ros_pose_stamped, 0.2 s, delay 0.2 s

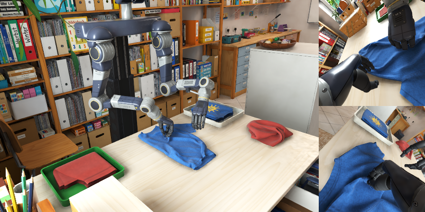R 318 7 23, -1 -4 -100, 29 96 -4, 0, tips 17 42 125, 24 54 126, 4 49 125, -13 47 122, -28 49 109. L 462 118 88, 1 0 -100, -33 94 0, 37, tips 15 -21 124, 21 -73 126, 4 -73 125, -12 -73 122, -28 -75 109. Base. Camera 1236 -836 717, -69 61 -38, 68 74 -5
right_pose: {position: {x: 0.3182, y: 0.0067, z: 0.0226}, orientation: {x: -0.148, y: -0.989, z: 0.021, w: 0.003}}
right_gripper: {position: 0.0000}
right_thumb: {thumb_x: 0.0165, thumb_y: 0.0421, thumb_z: 0.1247}
right_index: {index_x: 0.0236, index_y: 0.0545, index_z: 0.1265}
right_middle: {middle_x: 0.0042, middle_y: 0.0495, middle_z: 0.1250}
right_ring: {ring_x: -0.0128, ring_y: 0.0470, ring_z: 0.1217}
right_little: {little_x: -0.0275, little_y: 0.0490, little_z: 0.1094}
left_pose: {position: {x: 0.4621, y: 0.1179, z: 0.0885}, orientation: {x: -0.166, y: 0.986, z: 0.000, w: 0.007}}
left_gripper: {position: 0.0367}
left_thumb: {thumb_x: 0.0150, thumb_y: -0.0210, thumb_z: 0.1243}
left_index: {index_x: 0.0211, index_y: -0.0725, index_z: 0.1257}
left_middle: {middle_x: 0.0041, middle_y: -0.0728, middle_z: 0.1250}
left_ring: {ring_x: -0.0124, ring_y: -0.0728, ring_z: 0.1215}
left_little: {little_x: -0.0277, little_y: -0.0750, little_z: 0.1092}
base: {forward: 0.0000, left: 0.0000, turn_left: 0.000}

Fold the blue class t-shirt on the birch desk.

right_pose: {position: {x: 0.3182, y: 0.0066, z: 0.0225}, orientation: {x: -0.148, y: -0.989, z: 0.021, w: 0.003}}
right_thumb: {thumb_x: 0.0191, thumb_y: 0.0759, thumb_z: 0.1070}
right_index: {index_x: 0.0191, index_y: 0.0340, index_z: 0.1173}
right_middle: {middle_x: 0.0048, middle_y: 0.0414, middle_z: 0.1207}
right_ring: {ring_x: -0.0127, ring_y: 0.0473, ring_z: 0.1217}
right_little: {little_x: -0.0272, little_y: 0.0492, little_z: 0.1094}
left_pose: {position: {x: 0.4098, y: 0.1594, z: 0.0801}, orientation: {x: -0.155, y: 0.988, z: 0.003, w: 0.003}}
left_gripper: {position: 0.0369}
left_thumb: {thumb_x: 0.0150, thumb_y: -0.0204, thumb_z: 0.1243}
left_middle: {middle_x: 0.0042, middle_y: -0.0735, middle_z: 0.1247}
left_ring: {ring_x: -0.0121, ring_y: -0.0725, ring_z: 0.1212}
left_little: {little_x: -0.0276, little_y: -0.0752, little_z: 0.1092}
base: {forward: -0.0001, left: 0.0000, turn_left: 0.000}
